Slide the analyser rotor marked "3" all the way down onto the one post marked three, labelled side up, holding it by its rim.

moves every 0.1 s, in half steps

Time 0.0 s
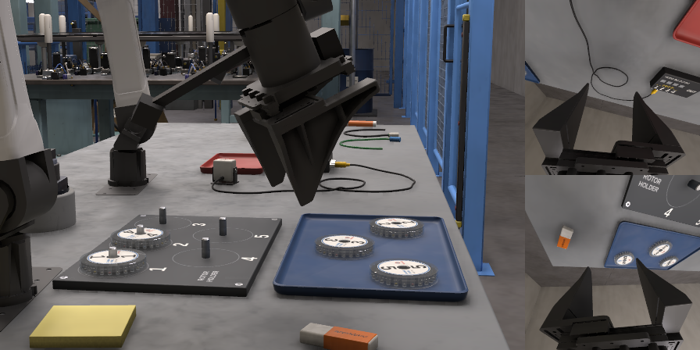C510 R509540428540590516469497595075 L516541586540590486518507598075

hold
R504500507502492499500
R510500517505480497500
R520500533509462495500
R530500550512444493500
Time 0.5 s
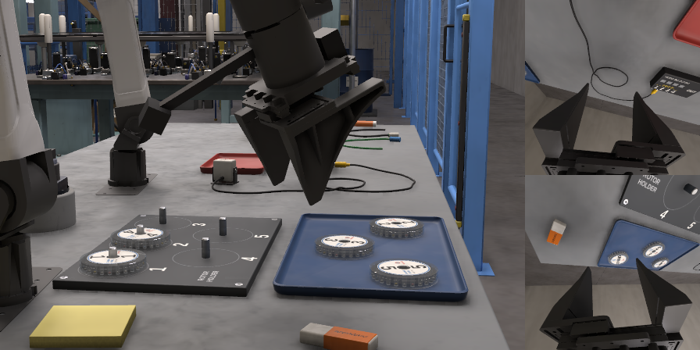C510 R511540432539589524456495590075 L516541585540590486518507598075

R540502562514428489500
R547502570518416487500
R550506575520410486500
R551510577521406488500
R548520581521406488500
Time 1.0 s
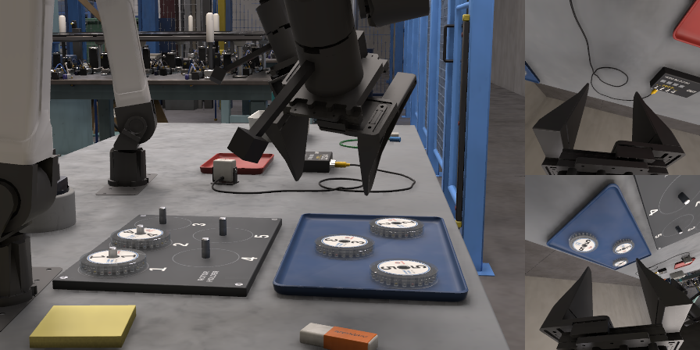C510 R521541447521581555411492545075 L516541585540590486518507598075

R546528580521406488500
R539534577519412489500
R529538569517422490500
R519538559514440492500
R512536547510456494500
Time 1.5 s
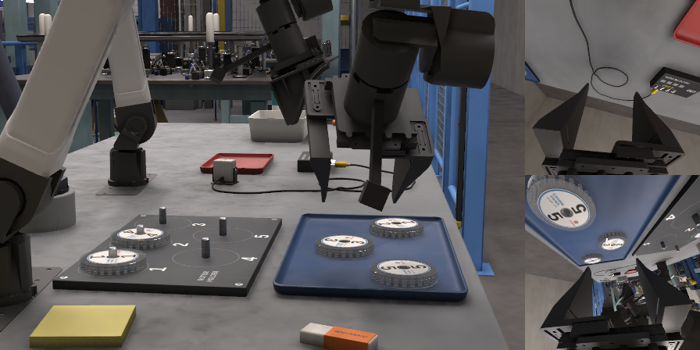C510 R528549461491573568401498488075 L516541586540590486518507598075

R507530535507470496500
R504522523505482497500
R502512515
R501504509503496501500
R501502506
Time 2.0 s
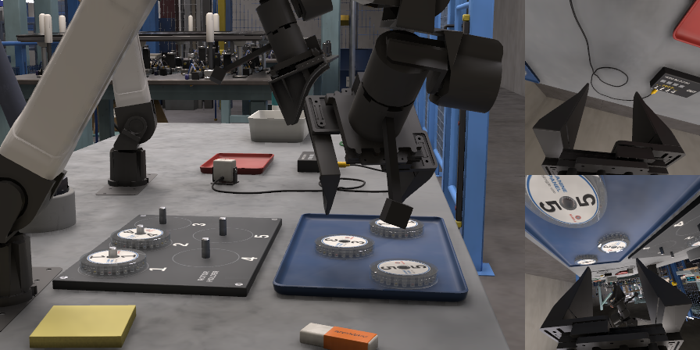C510 R528552465485571569402500478075 L516541585540590486518507598075

hold
R500502504500498500500
hold
hold
hold
R496512509
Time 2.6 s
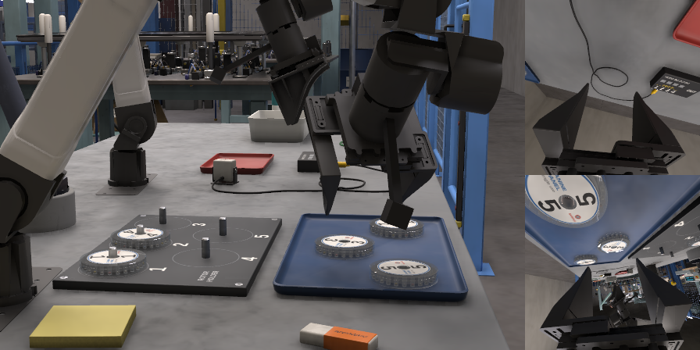C510 R528552465484571569403500478075 L516541586540590486518507598075

R491522517
R486532523502498499500
R485536525501498497500
R487536529501496497500
R489536532
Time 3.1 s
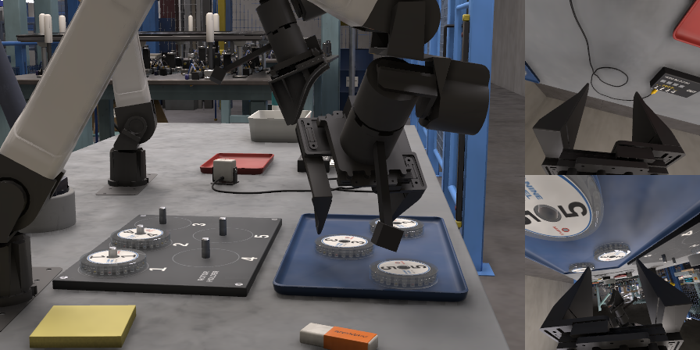C510 R526559469483571568403500476075 L516541586540590486517507598075

R490528529
R492522526
R493516520
R496508516
hold
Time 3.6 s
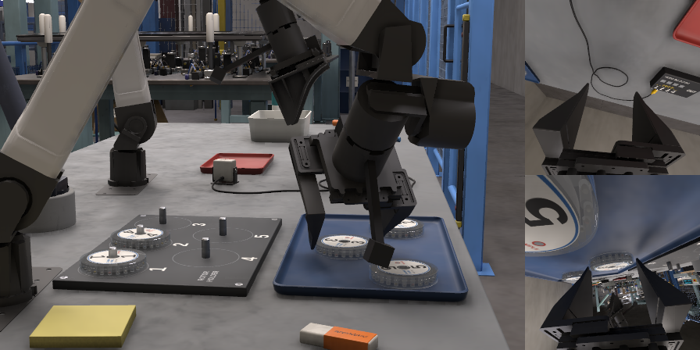C510 R525564474483571568403501475075 L516541585540590486518507598075

hold
R498498504
hold
hold
R498498504502500499487
hold
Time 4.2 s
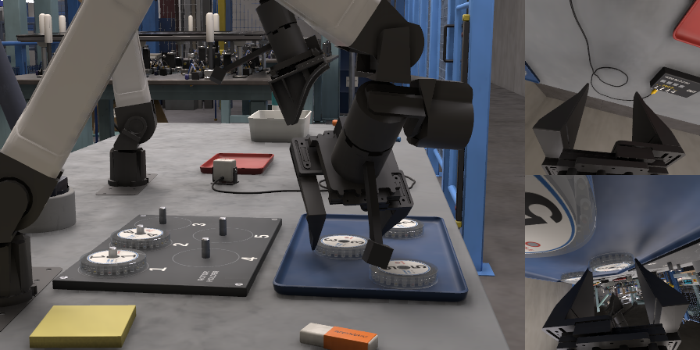C510 R525564475483571568403501475069 L516541585540590486518507598075

hold
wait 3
R498496504502500499490
R498484504
R497468507501502502500
R490454511501504502500
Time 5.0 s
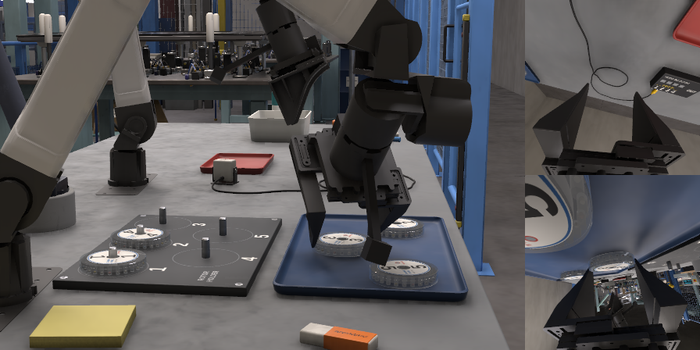C510 R524563475483571568403501475069 L516541586540590486518507598075

R481444516502510499500
R459438525501520497500
R430442535501530497500
R407456544502536499500
R399472546503536501500
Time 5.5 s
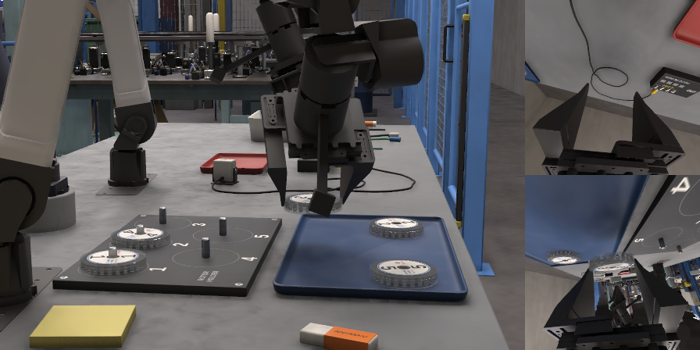C510 R514551480495571570400502491069 L516541585540590486518507598075

R396484548501536502500
R397490550501536502500
R397494550503536501500
R397498550503536501500
R399502549503536501500
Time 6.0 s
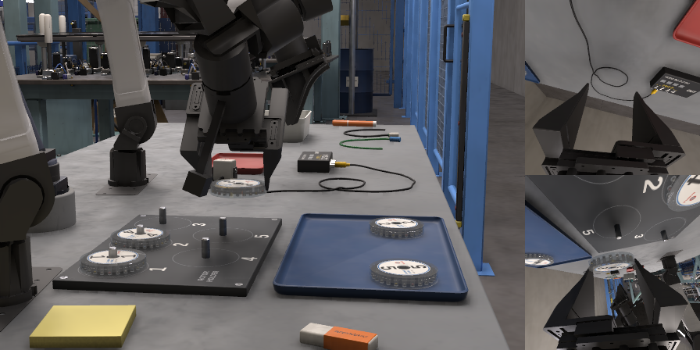C510 R492549491513571569401501517069 L516541586540590486517507598075

R402504547503536501500
R412506544502532499500
R426506535503528498500
R443508529503522498500
R457510521503518501500
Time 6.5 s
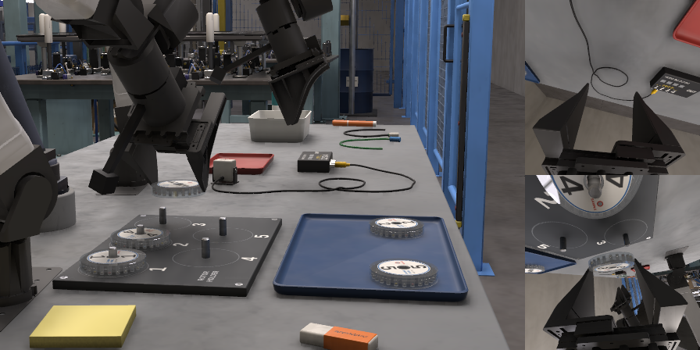C510 R474551500528570565408501539069 L516541585540590486518507598075

R473510516503512501500
R483506510502508499500
R491502508502504499500
R496500505
hold
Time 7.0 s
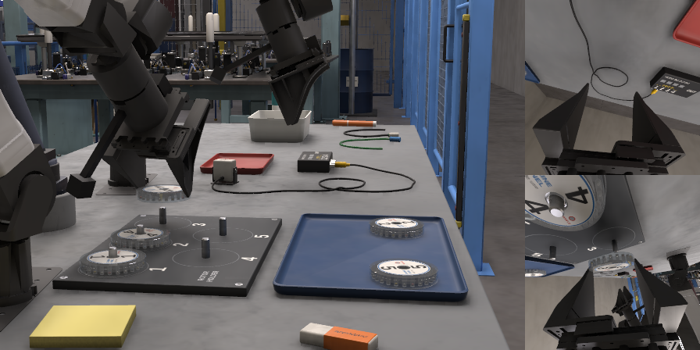C510 R470552502531571564410500544069 L516541585540590486518507598075

hold
hold
R497506511503498498500
R494510517503496498500
R494512517503496498500
R497510514
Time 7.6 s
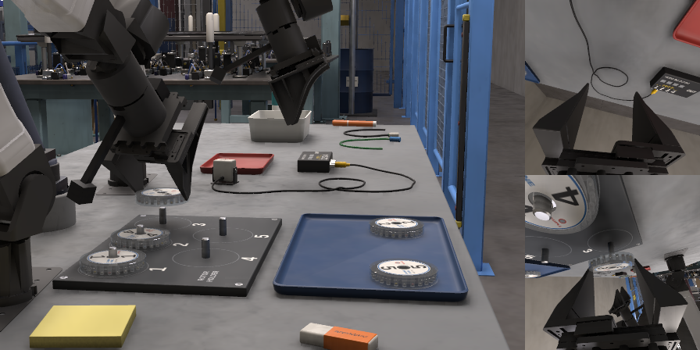C510 R469554504530570565409500542069 L516541585540590486518507598075

R499506510502498499500
hold
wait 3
R499502503
R498506504
R497508502
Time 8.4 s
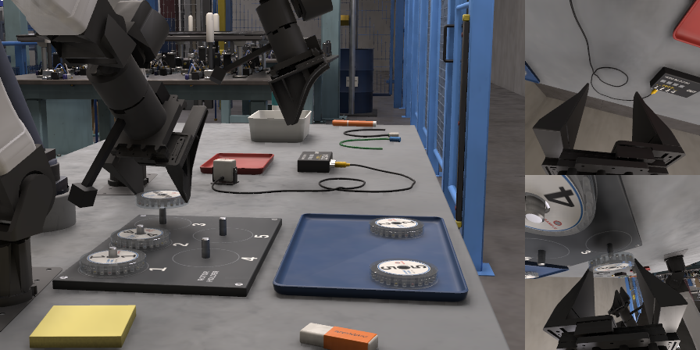C510 R469555505530569565409500542069 L516541585540590486518507598075

R498510501
R499508498
R497506499502500499500
R497506499
R498510497
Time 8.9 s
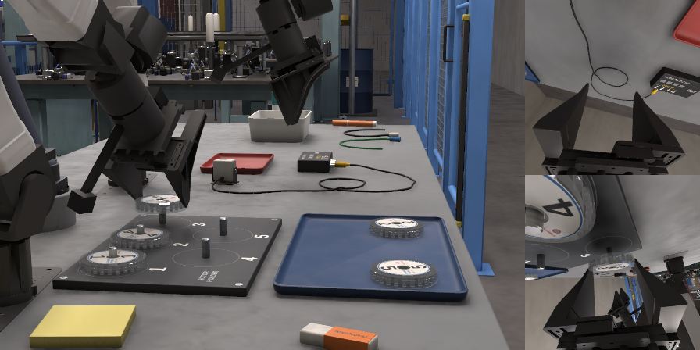C510 R469556505530569566409500542069 L516541586540590486518507598075

R497514495
R495516496
R495518496
R496520498
R497520499
